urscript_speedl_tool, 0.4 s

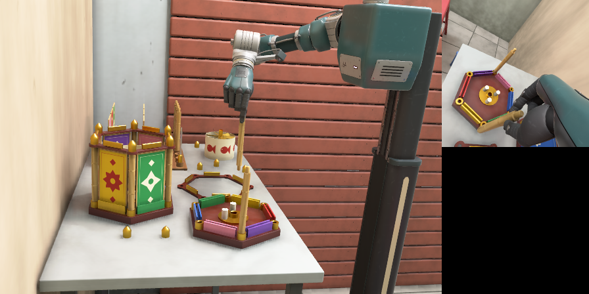R 77 258 1196, 0 100 0, -15 0 -99, 4, tips 16 33 124, 17 58 125, 7 45 62, -10 43 56, -22 42 51. Base. Camera 514, 2 28 96, 100 -7 0

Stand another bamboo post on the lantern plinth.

speedl(in_tool([0.133, 0.194, 0.019, 0.00, -0.01, -0.43]), a=5)
rq_move(255)
set_thumb([0.000, 0.000, 0.000])
set_index([0.000, 0.000, 0.000])
set_middle([0.000, 0.000, 0.000])
set_ring([0.000, 0.000, 0.000])
set_little([0.000, 0.000, 0.000])
set_base([0.000, 0.000, 0.000])
